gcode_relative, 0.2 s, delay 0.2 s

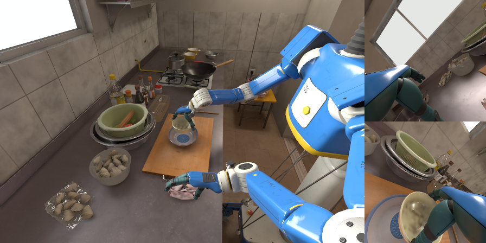R 601 -138 125, 0 -1 -100, 87 -50 0, 96, tips 15 -19 119, 21 114 119, 5 108 124. L 526 292 173, 58 11 -81, -79 -16 -59, 96, tips 15 13 123, 22 -106 124, 4 -106 125. Base. Camera 460 636 734, 15 -79 -60, -98 -19 0

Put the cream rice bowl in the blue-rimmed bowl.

T1 G91 G1 X-0.1 Y0.7 Z-12.3
